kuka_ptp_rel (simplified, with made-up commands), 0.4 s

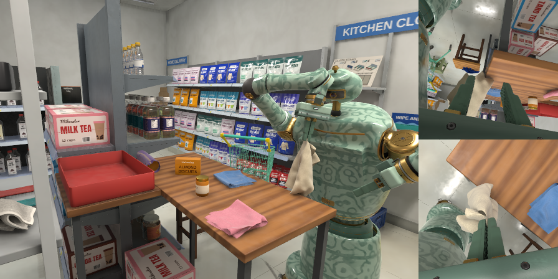R joints 150 10 -79 110 -101 118 11, 393 13 202, 21 -1 -98, 78 -60 18, 2. L joints 66 87 -33 128 155 -82 -31, 430 238 85, 0 -74 -67, 100 0 1, 40. Torso joints 107. Base. Camera 1204 544 374, -57 -80 -20, -82 58 2

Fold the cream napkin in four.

R: PTP_REL {A1 -0.64, A2 -0.04, A3 -0.85, A4 1.09, A5 0.45, A6 -2.08, A7 -12.88}
R: GRIP(4.3)
